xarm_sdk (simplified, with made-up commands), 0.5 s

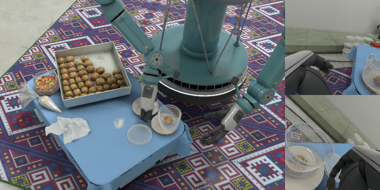R 437 -116 25, 0 1 -100, 100 -3 0, 0, tips 18 37 106, 19 53 108, 6 44 70. L 428 90 37, 2 -75 -66, -100 -3 0, 95, tips 15 8 124, 21 -102 125, 4 -102 126. Camera 1102 39 851, -67 -18 -72, -28 96 2
right.set_servo_cartesian([436.6, -116.4, 25.5, -179.9, -0.7, 88.0])
right.set_gripper_position(0)
right.move_thumb(17.6, 37.2, 106.0)
right.move_index(19.0, 52.9, 107.8)
right.move_middle(6.4, 43.6, 69.6)
left.set_servo_cartesian([428.3, 90.2, 37.2, 179.7, -48.9, -88.1])
left.set_gripper_position(844)
left.move_thumb(14.6, 8.3, 124.1)
left.move_index(21.5, -102.1, 125.4)
left.move_middle(4.0, -101.8, 125.5)

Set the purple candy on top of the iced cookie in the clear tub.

right.set_servo_cartesian([437.9, -109.9, 24.0, -179.8, -0.9, 90.1])
right.move_thumb(17.8, 39.6, 105.8)
right.move_index(18.9, 51.8, 107.1)
right.move_middle(6.3, 43.6, 69.5)
left.set_servo_cartesian([428.0, 90.3, 37.2, 179.7, -48.9, -88.1])
left.set_gripper_position(843)
left.move_thumb(14.6, 8.4, 124.6)
left.move_index(21.5, -102.2, 125.7)
left.move_middle(4.0, -101.2, 125.4)
